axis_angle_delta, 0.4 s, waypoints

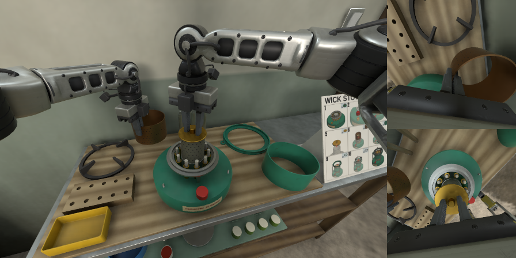R 459 -68 218, 0 0 -100, -59 -81 0, 26. L 588 108 137, 0 1 -100, 90 -43 0, 2. Base. Camera 127 -15 454, 81 -14 -58, -17 -99 0

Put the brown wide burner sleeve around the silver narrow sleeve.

right position: 0.0 0.0 0.0; rotation: 0.66 -0.75 0.06 0.3
left position: 0.1 0.0 1.2; rotation: -1.00 0.07 0.05 0.6; gripper: 0.0
base: 0.0 0.0 0.0
